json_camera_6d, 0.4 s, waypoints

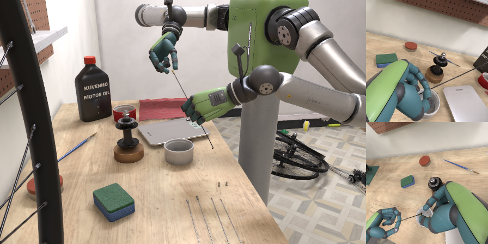R -38 -163 953, 42 78 -47, -90 43 -8, 3, tips 15 34 125, 15 61 126, 7 43 74, -10 40 66, -22 39 59. L 25 -28 878, -37 34 86, 88 -17 45, 0, tips 18 -39 106, 19 -51 108, 7 -44 68, -10 -42 60, -22 -40 54. Camera 469, 0 -92 -38
{"right": {"position": [-0.038, -0.163, 0.953], "rotation": [-0.140, -0.456, -0.879, -0.897, 0.433, -0.082], "gripper": 0.003, "thumb": [0.015, 0.034, 0.125], "index": [0.015, 0.061, 0.126], "middle": [0.007, 0.043, 0.074], "ring": [-0.010, 0.040, 0.066], "little": [-0.022, 0.039, 0.059]}, "left": {"position": [0.025, -0.028, 0.878], "rotation": [-0.302, -0.925, 0.232, 0.877, -0.174, 0.448], "gripper": 0.000, "thumb": [0.018, -0.039, 0.106], "index": [0.019, -0.051, 0.108], "middle": [0.007, -0.044, 0.068], "ring": [-0.010, -0.042, 0.060], "little": [-0.022, -0.040, 0.054]}}

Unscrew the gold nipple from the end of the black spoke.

{"right": {"position": [-0.038, -0.164, 0.953], "rotation": [-0.708, -0.037, -0.705, -0.571, 0.617, 0.541], "gripper": 0.003, "thumb": [0.015, 0.034, 0.125], "index": [0.015, 0.061, 0.126], "middle": [0.007, 0.043, 0.074], "ring": [-0.010, 0.040, 0.066], "little": [-0.021, 0.039, 0.060]}, "left": {"position": [0.025, -0.028, 0.878], "rotation": [-0.302, -0.925, 0.231, 0.877, -0.174, 0.448], "gripper": 0.000, "thumb": [0.019, -0.041, 0.105], "index": [0.020, -0.049, 0.107], "middle": [0.007, -0.044, 0.068], "ring": [-0.010, -0.042, 0.060], "little": [-0.021, -0.040, 0.054]}}
